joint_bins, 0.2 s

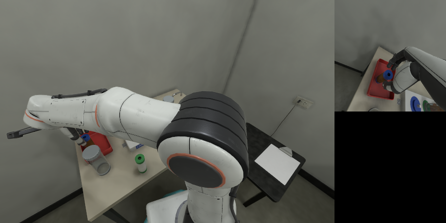R joints -51 6 103 -48 55 44, 485 417 119, 0 -1 -100, 98 18 0, 55, tips 21 29 177, 34 104 178, 8 105 178, -14 57 86, -31 57 79. Torso joints 315. Camera 21 135 609, 72 -21 -67, -28 -96 0

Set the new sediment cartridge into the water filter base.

133 126 115 134 140 108 104 128 128 128 128 128 128 128 128 128 128 126 129 128 127 129 128
